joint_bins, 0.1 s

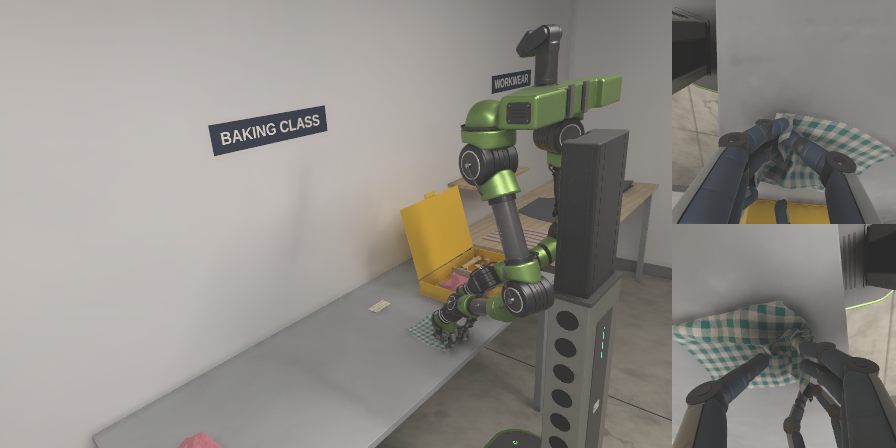R joints -61 -16 93 -48 -62 -86, 307 28 68, 15 15 -98, -97 21 -11, 32, tips 0 -25 145, 12 24 146, -12 24 147. L joints -20 -31 97 -29 -25 -117, 300 130 35, 11 -28 -95, 97 26 4, 0, tips 0 5 145, 12 -3 147, -12 -3 147. Torso joints 817. Base. Camera -569 1332 1040, 73 -61 -32, -66 -74 -10

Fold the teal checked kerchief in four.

135 132 129 134 130 115 65 128 128 128 128 128 128 128 128 128 128 128 128 128 128 128 1 128 128 128 128 128 128 128 128 128 128 128 128 128
